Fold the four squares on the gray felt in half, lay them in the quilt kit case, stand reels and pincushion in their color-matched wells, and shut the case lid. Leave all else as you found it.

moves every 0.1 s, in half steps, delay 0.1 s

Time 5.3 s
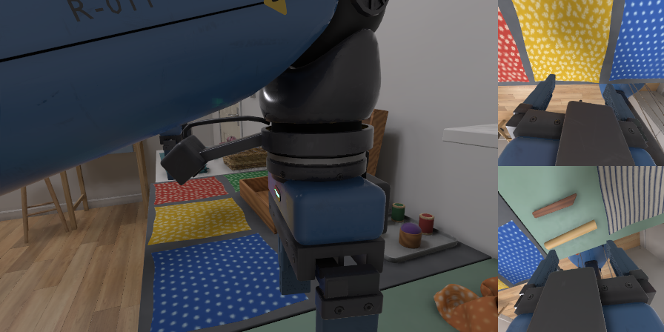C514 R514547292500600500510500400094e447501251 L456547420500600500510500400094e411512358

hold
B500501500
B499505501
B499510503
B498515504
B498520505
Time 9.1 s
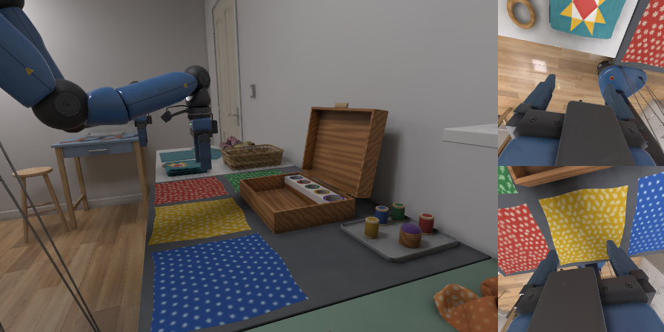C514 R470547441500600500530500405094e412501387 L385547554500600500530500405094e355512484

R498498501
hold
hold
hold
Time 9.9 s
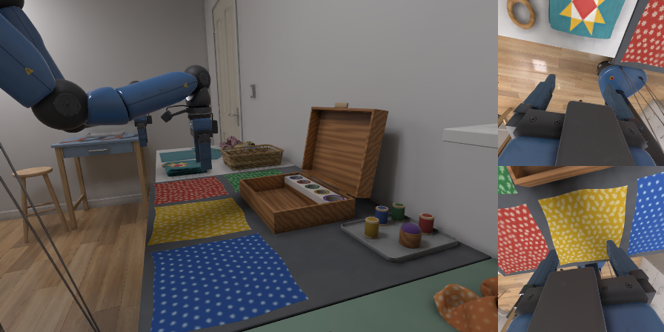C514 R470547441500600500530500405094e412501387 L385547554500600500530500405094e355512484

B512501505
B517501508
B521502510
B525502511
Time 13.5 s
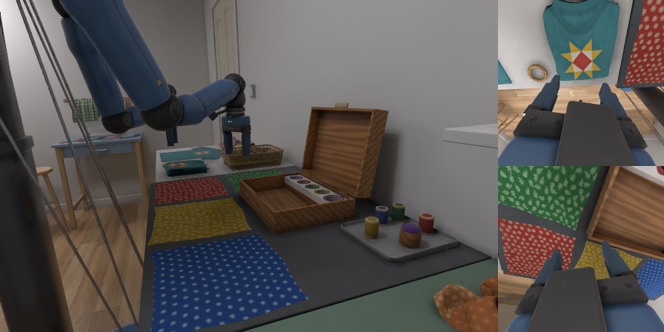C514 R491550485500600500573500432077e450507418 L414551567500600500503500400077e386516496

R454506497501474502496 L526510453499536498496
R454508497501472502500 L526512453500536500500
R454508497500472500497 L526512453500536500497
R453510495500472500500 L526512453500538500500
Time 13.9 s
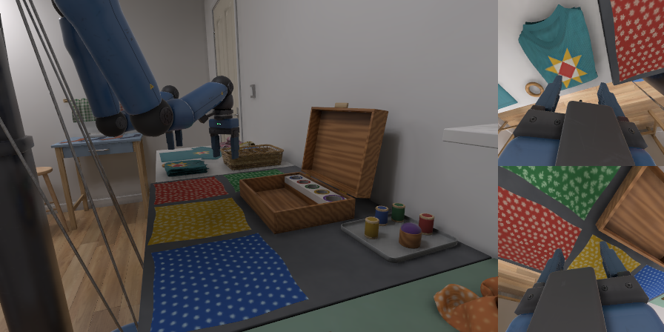C514 R481551484500600500586500449070e445510415 L420553557500600500475500403070e385517488

R454508497500472500497 L525512455500538500497
R454510497498472501500 L523512456498536501500
R457510497500472500496 L523512456497534499496
R460510498500474500500 L524514458499534498500
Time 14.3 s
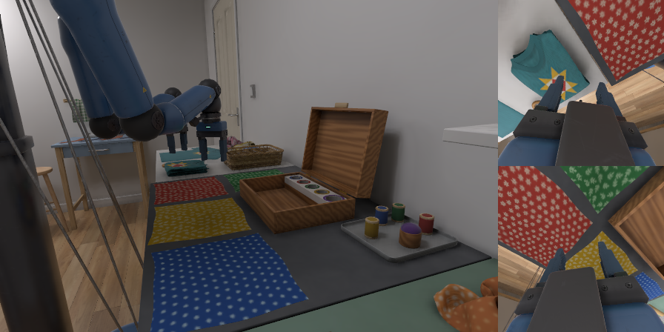C514 R470553484500600500595500468064e441512412 L425556546499600500449500414064e383518482

R460510498500474500497 L523514459500534500497
R462512499500474500500 L519514461500532500500
R467514498500476500496 L517514465499530498496
R469514499501478502500 L516516468499528498500
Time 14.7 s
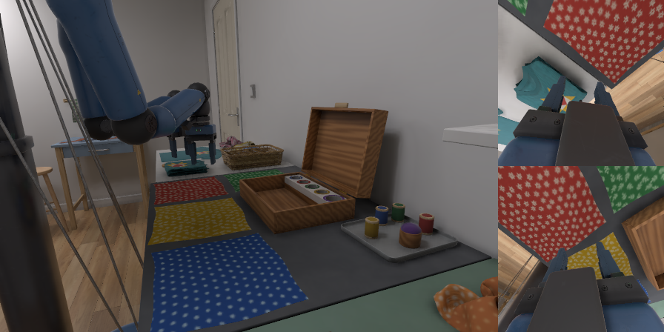C514 R462556483501600500599499489057e437513409 L430559537499600500428500430057e380518478

R472512500501478502497 L515516470500526500497
R477514500500480500500 L513516474500522500500
R479516500500482500500 L511516480500520500500
R484522500500482500500 L508520482500520500500
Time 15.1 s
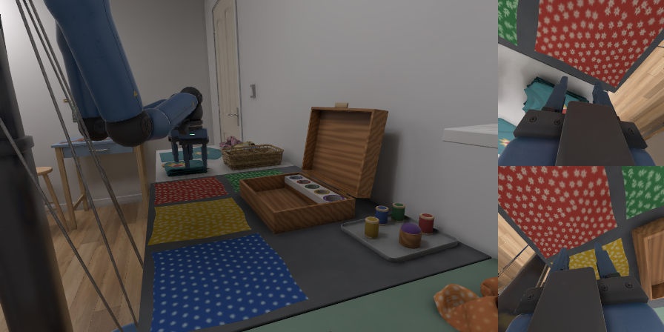C514 R455559483500600500600500505050e435514407 L433563531500600500416500446050e378518475

R487528501500482500500 L507524484500518500500
R488536503500484500500 L505530485499516498500
R488542503500484500500 L505532485499516498500
R489544502500486500500 L505532488500514500500
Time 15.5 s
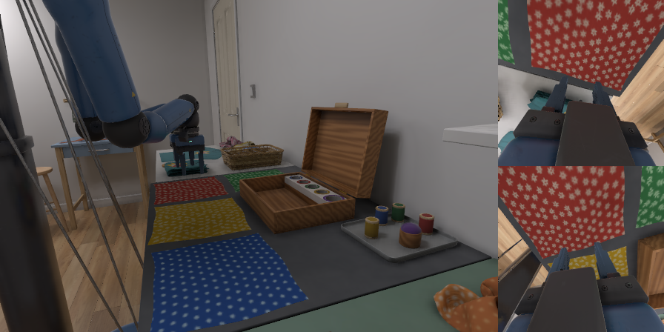C514 R452565484500600500598500519050e434514406 L435568527500600500409500458050e376518474

R491542501500488500500 L504532491500512500500
R491534501500490500500 L504526491500510500500
R494526501500492500500 L503518494500508500500
R498514501 L501510497
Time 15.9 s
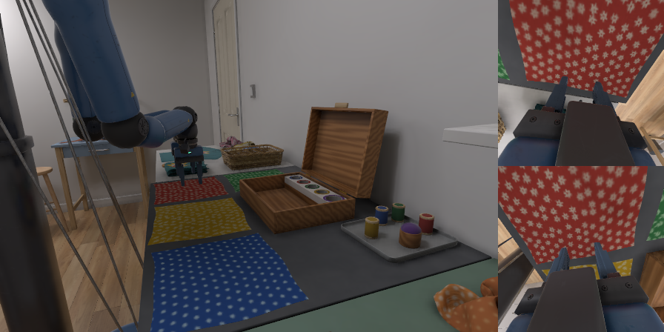C514 R450575484500600500596500528050e433514406 L436575525500600500405500467050e375518473

R500504500500498500500
hold
hold
hold
R500506500 L500506500
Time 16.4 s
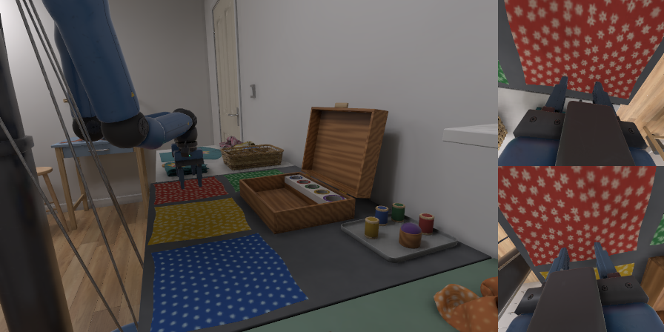C514 R450577484500600500595500531050e433514406 L436576524500600500405500469050e375518473

R500514500 L500514500
R500520500 L500520500
R500524500 L500522500
R498522501 L500522500
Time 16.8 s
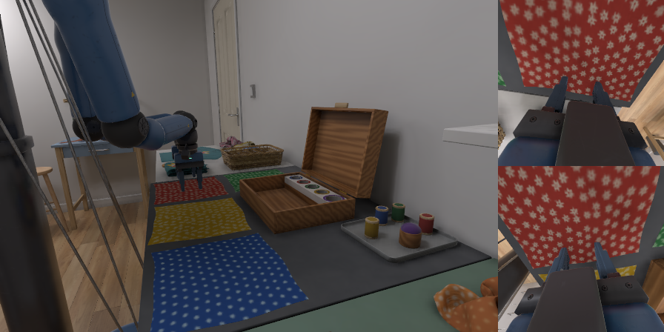C514 R450579484500600499595500530050e433514406 L436579524500600500405500469050e375518473

R498518501 L500518500
R500512500 L500514500
R500508500 L500510500
R500508500 L500508500
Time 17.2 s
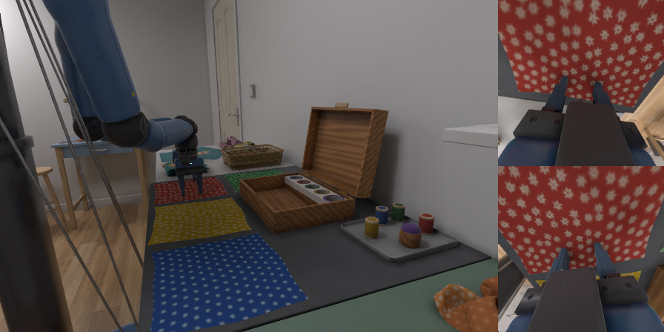C514 R450584484500600500595500530050e433514407 L436584524500600500405500469050e375518473

R500508500 L500506500
L500508500
R500510500 L500510500
R500510500500500500500
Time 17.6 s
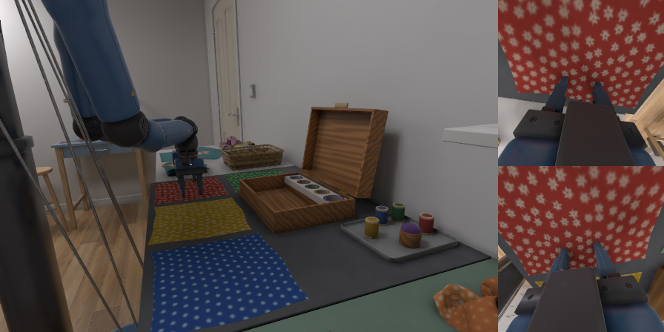C514 R450584484500600500595500531050e433514407 L436584524500600500405500469050e376518473

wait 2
R500508500 L500506500
R500504500500500500495 L500504500500500500495
hold
R500504500500500500495
hold
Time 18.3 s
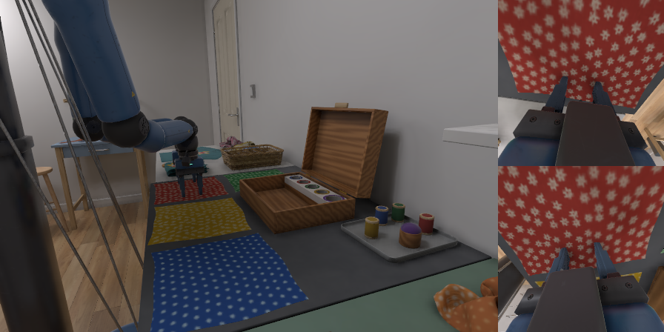C514 R450584484500600500595500530046e433514407 L436584524500600500405500469050e375518473

hold
hold
R500504500500500500494 L500504500500500500494
hold
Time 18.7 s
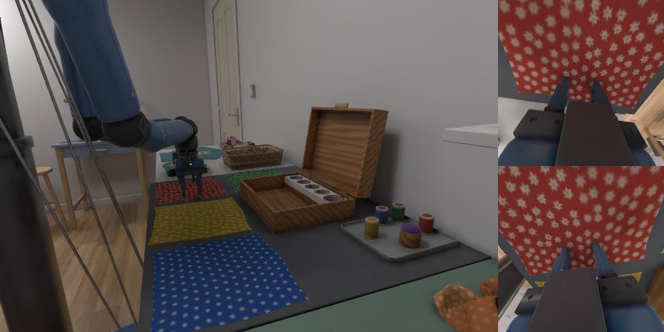C514 R450584484500600500595500530046e433514407 L436584524500600500405500469045e375518473

hold
hold
R501504497500500500495 L500504500500500500495
hold
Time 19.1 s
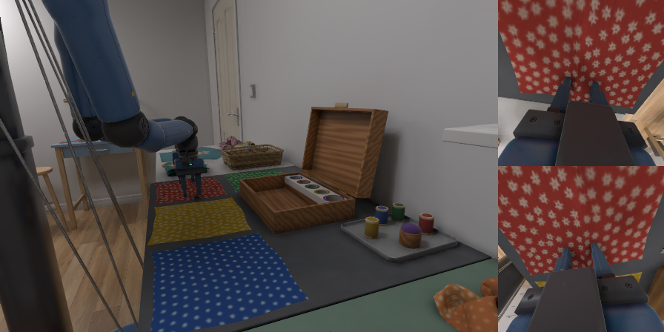C514 R449584484500600500595500530040e433514407 L436584524500600500405500469040e375518473

hold
R500504500500500500495 L500504500500500500495
hold
R499504498498500501494 L500504500500500500494
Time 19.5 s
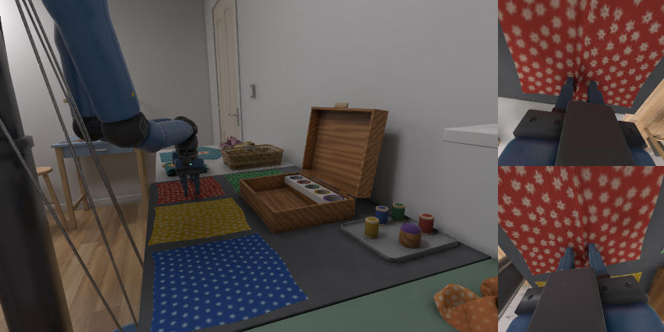C514 R450584484500600500595500530030e433514407 L436584524500600500405500469030e375518473

hold
hold
R501504497500500500495 L500504500500500500495
hold
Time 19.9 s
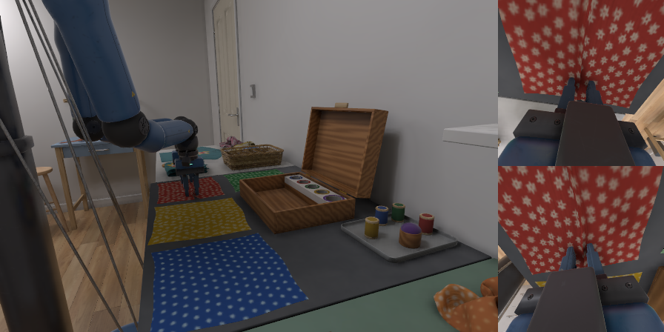C514 R450584484500600500595500530024e433514407 L436584524500600500405500469025e375518473

R499504498
R499504498498500501495 L500504500500500500495
hold
hold
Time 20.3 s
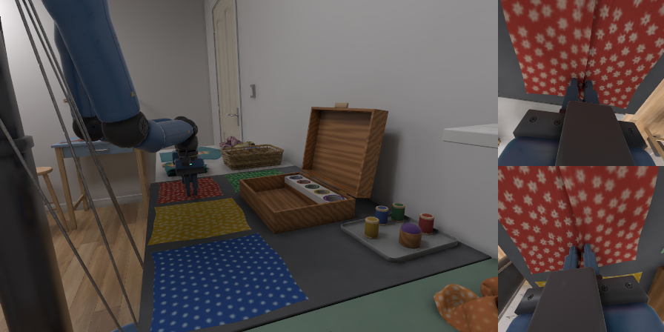C514 R450584484500600500595500530015e433514407 L436584524500600500405500469015e375518473

R499504498500500500495 L498504501500500500494
hold
hold
R499504498498500501497 L500504500500500500497
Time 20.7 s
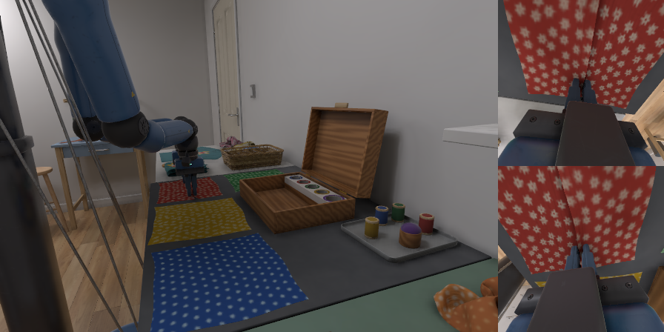C514 R450584484500600501595500530010e433514407 L436584525500600500405500469009e375518473

hold
R499504498500500500504 L499504498500500500504
R499504498500500500495 L499504498500500500495
hold
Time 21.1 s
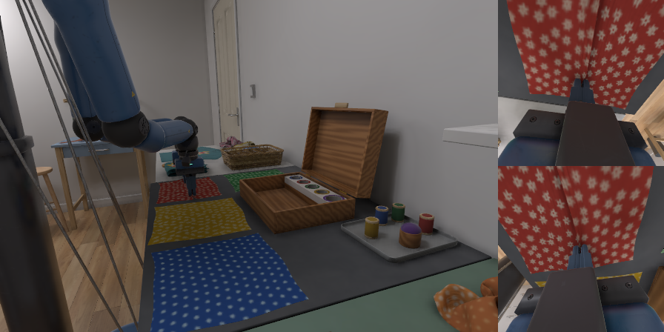C514 R450584484500600500595500530003e433514407 L436584525500600500405500469003e375518473

hold
hold
hold
hold
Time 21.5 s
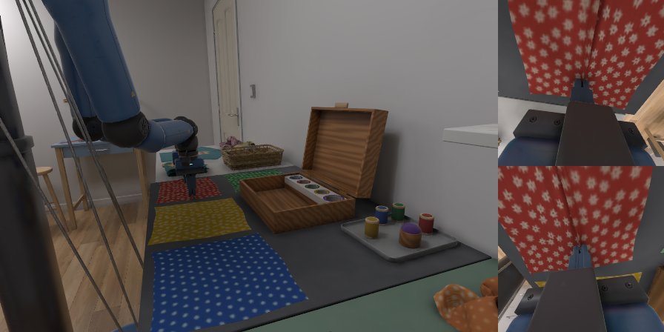C514 R450584484500600500595500530002e433514407 L436584524501600500405501469002e375518473

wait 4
R502494499499500498500 L500494500
R503484501 L503482501499502498500
R505472501501500497500 L505472501501500497500
R505466501501500495500 L505468501502500496500
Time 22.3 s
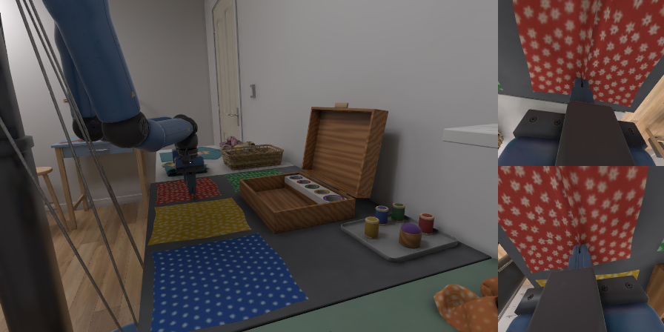C514 R450582484501600500595499530002e433514407 L437582525501600500405501470002e375518473

R505464501501500495500 L506466503502500496500
R507464500501500495500 L508464502501500495500
R507466500 L508464502501500495500
R508468502501500495500 L509466504501500495500
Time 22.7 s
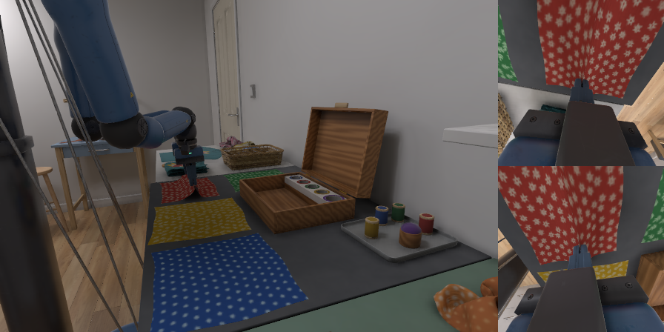C514 R452574485505600502595495530002e433515406 L438574525505600502405505470002e375518473

R514468504500500493500 L514468504501500495500
R516468504500500493500 L517468506503500494500
R520466507502500492500 L520466507502500492500
R523466508504500491500 L525466507502500492500
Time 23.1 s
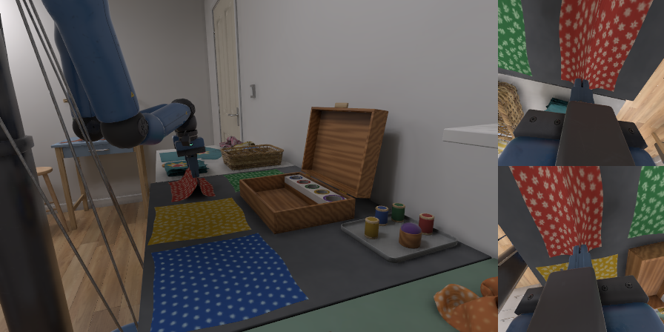C514 R455566486510599503595490530002e433514406 L442566526510599503405510470002e375518473

R527466510504500491500 L528466509504500491500
R531466510503500489500 L529466511503500489500
R531468510503500489500 L529468511503500489500
R528470509502500492500 L528470509504500491500
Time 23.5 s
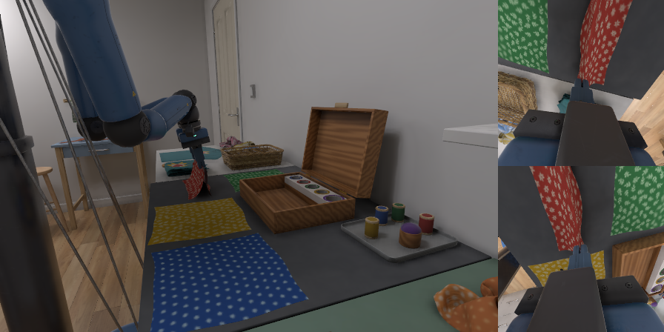C514 R461559488517598505594482530002e434514407 L448559528517598505406518470002e377518475

R526472508502500492500 L526472508502500492500
R523476508502500492500 L523476508502500492500
R519482505502500492500 L520480507503500494500
R516484504 L515484505501500495500
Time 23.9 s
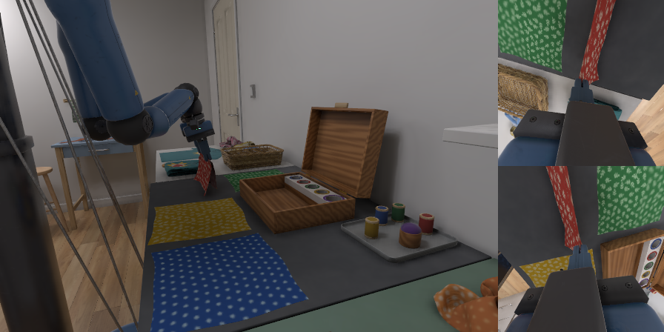C514 R466553490523597507593476529002e435513409 L453553530523597507408524470002e380518477

R508490502501500497500
hold
L500500500
hold
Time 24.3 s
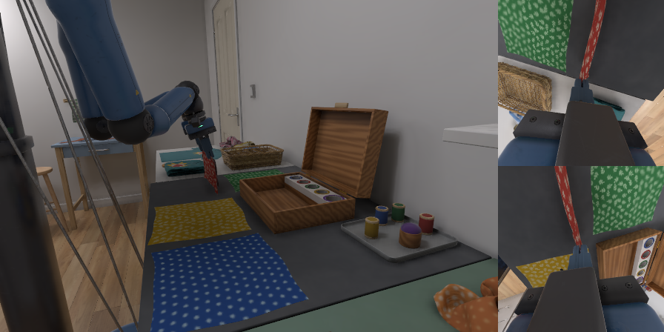C514 R468552490525597507592474529002e435513410 L455552531525597508408526470002e381518478

hold
hold
hold
hold
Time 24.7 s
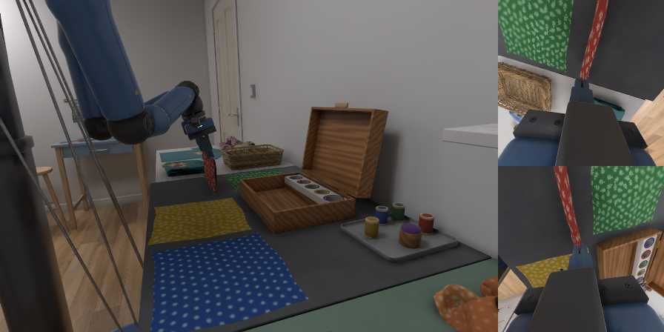C514 R468552490525597507592474529002e435513410 L455552531525597508408526470002e381518478

R499500498
hold
hold
hold
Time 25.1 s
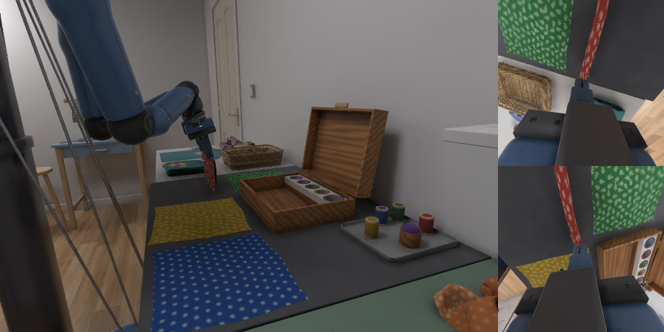C514 R468552490525597507592474529002e435513410 L455552530525597508408526470002e381518478

hold
hold
hold
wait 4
R495506499 L495504499502500499500
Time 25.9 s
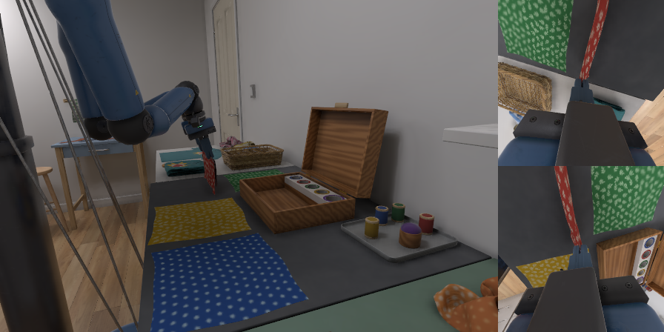C514 R468552490525597507592474529002e435513410 L455552530525597508408526470002e381518478

R491510496502500499500 L491510496
R487514494502500496500 L486514496501500497500
R483516494 L484514496501500497500
R480518493501500497500 L481518495502500496500
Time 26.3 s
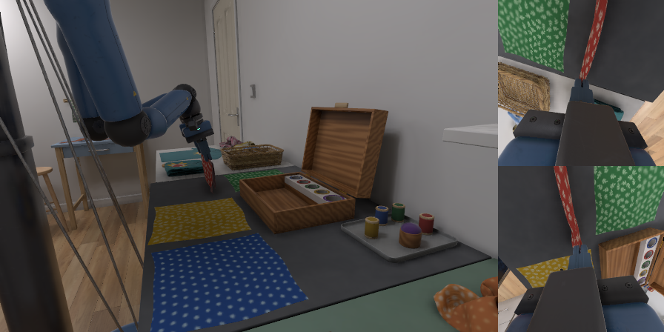C514 R466554489526596509592472529002e434514408 L453554530526596508408527471002e379518476

R480520493500500496500 L480520493502500496500
R480522493500500496500 L477522492502500496500
R476522491502500496500 L475522493502500496500
R473524490502500496500 L472524491501500495500
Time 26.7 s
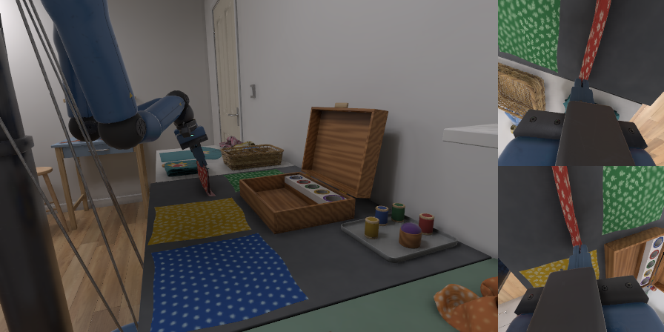C514 R461559488529595509591470529002e432515405 L448559528529595509409530471002e373518471

R472526491502500496500 L471526489
R480518493501500497500 L469528490502500496500
R491506496 L472526491502500496500
L484516496
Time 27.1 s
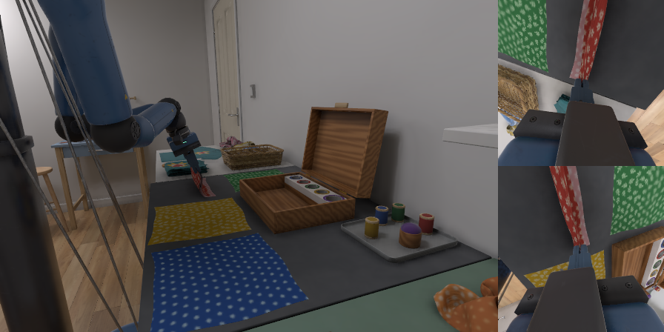C514 R456563486531594510590467529002e430516401 L441565526532594510410533472002e367517465

R500500500
L500500500
hold
L500500500
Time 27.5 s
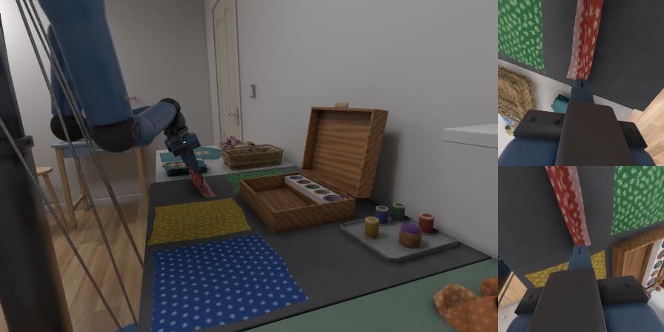C514 R456564486531595510590468529002e430516401 L440566526532594511410534472002e365517463

hold
R504494500 L505492501
R514484504498500501500 L515480505
R520474507 L524470509499500503500
R526468508499500503500 L532462511498500504500
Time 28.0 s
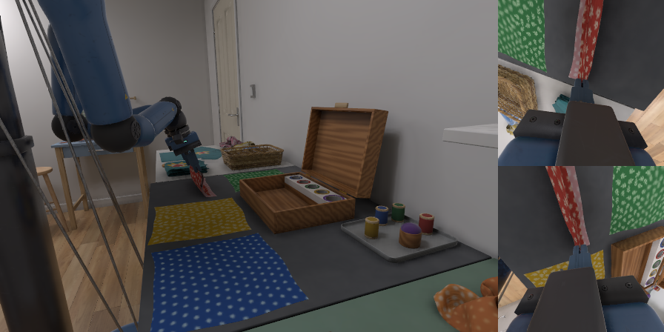C514 R457562486531595510590468529002e430516402 L442564526532594511410534471002e366517464

R528466509499500503500 L537458511498500504500
R530466508498500504500 L538458513499500505500
R530470508498500504500 L537462511499500505500
R531476510499500503500 L537470511498500504500
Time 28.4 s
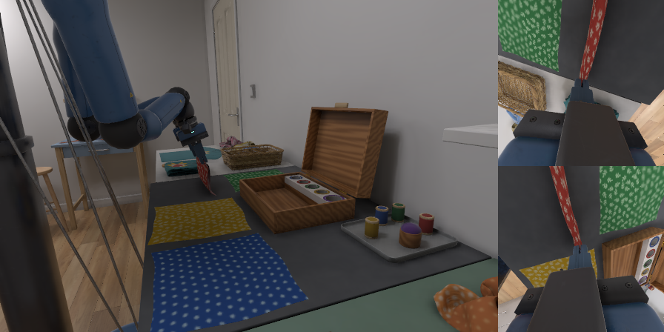C514 R463555488528596509591471529002e432514406 L449555529529595509409530471002e374518472

R531482510499500503500 L535482512498500504500
R532490511 L535490512
R535494512498500501500 L538494513501500502500
R537496511 L539496512501500502500
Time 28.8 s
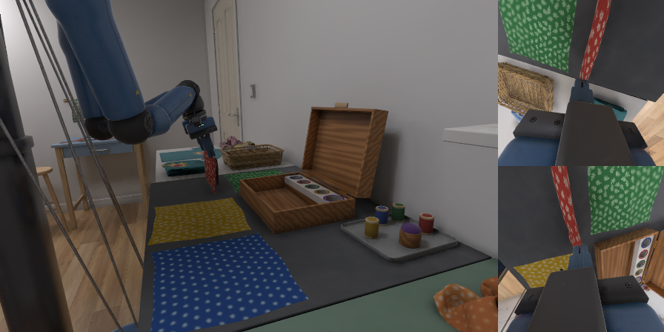C514 R470551491526596508592473529002e436513411 L457551531526596508408527470002e382518479

R538496510501500502500 L537496511499500503500
R536496509501500502500 L532496511
R528498509499500503500 L527496510
R519498505 L517498506498500501500
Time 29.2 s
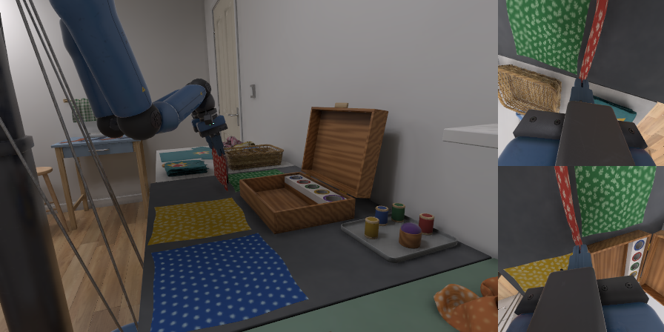C514 R478550493524597508592474530002e439511414 L465550534524597508408525471002e390517484

R511500503 L508500502499500503500
R500502500498500501500 L501502502
R494506497 L495506499
R489512497499500503500 L489512497498500501500
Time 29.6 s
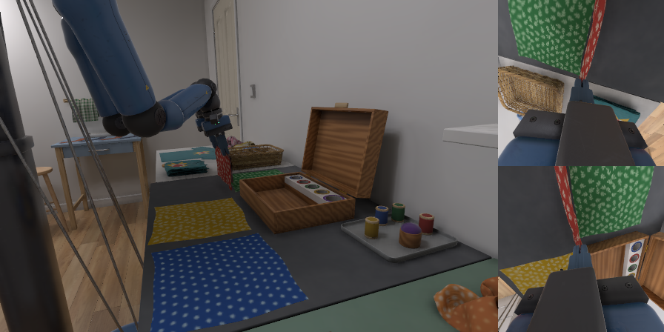C514 R481550494523597507592476530002e441510416 L468550535523597507408524470002e392517486

R486518496 L486516496499500503500
R485518495 L485518495
R484520493499500503500 L484520493499500503500
R483520494 L483522494
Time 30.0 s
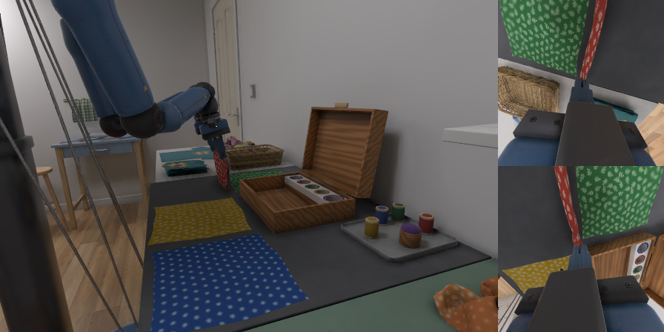C514 R478554493522597507593477530002e440511415 L465554534522597507407523470002e390517484

R480522493499500503500 L481522495499500503500
R479522491499500503500 L478522494499500503500
R476524491498500504500 L474524492499500503500
R472526491499500505500 L472526491499500505500
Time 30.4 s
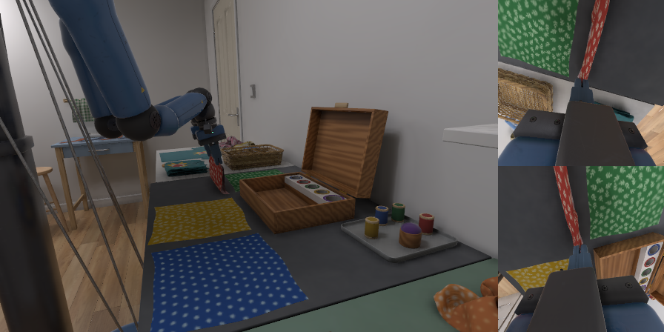C514 R474559492520598506593480530002e438512413 L461559532520598506407520470002e387518482

R469528490499500505500 L469528490499500505500
R468528489499500505500 L468528489499500505500
R471528489499500505500 L469528490499500505500
R471528489499500505500 L472528491499500505500
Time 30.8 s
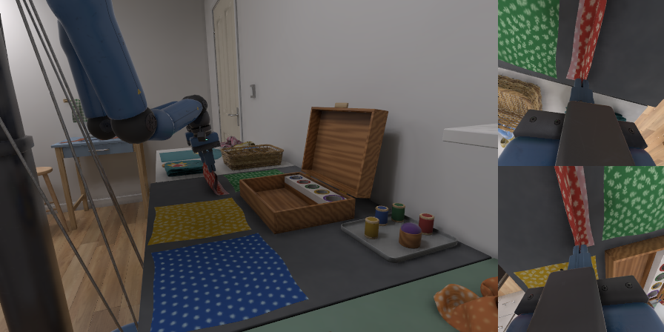C514 R468565490516599505594484530002e436513410 L455565530516599505406517470002e383518479

R472528491499500505500 L472528491499500505500
R473530490499500505500 L472528491499500505500
R474528492499500505500 L474528492499500505500
R474526492499500505500 L474528492499500505500
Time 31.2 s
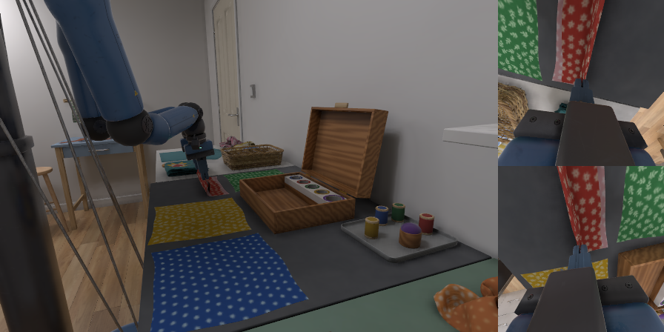C514 R461571488512599504594488530002e435514408 L448571528512599503406512470002e379518476

R476526491497500506500 L477526492499500505500
R477524492499500505500 L477522492499500505500
R480522493499500505500 L477522492499500505500
R480522493499500505500 L480522493499500505500
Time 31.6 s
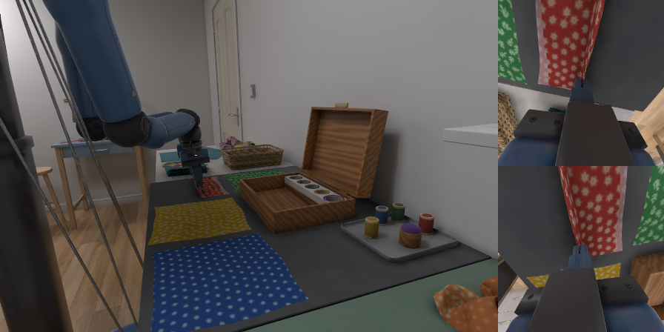C514 R456577486508600502595492531002e434514407 L443577527508600502405508470002e377518474

R481518495499500505500 L483518494499500505500
R485514495 L486514496
R491510496499500503500 L490510499499500503500
L495504499
